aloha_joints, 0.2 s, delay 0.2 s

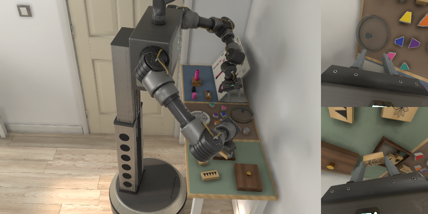R joints 60 39 -96 106 -49 -31 90, 452 -174 75, 20 26 -94, -79 61 1, 54. L joints 65 40 -96 111 -65 -43 -107, 481 247 113, 34 -1 -94, -93 -18 -33, 47. Torso joints 909. Base. Camera 315 -1300 1285, -14 75 -65, 98 21 3
[1.143, 0.702, -1.674, 1.935, -1.143, -0.747, -1.867, 0.42, 1.041, 0.676, -1.671, 1.853, -0.860, -0.542, 1.576, 0.49, 0.909, 0.000, 0.000, 0.000]

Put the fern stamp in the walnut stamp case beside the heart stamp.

[1.143, 0.702, -1.674, 1.935, -1.143, -0.747, -1.867, 0.42, 1.074, 0.582, -1.695, 1.818, -0.897, -0.445, 1.350, 0.40, 0.909, 0.000, 0.000, 0.000]
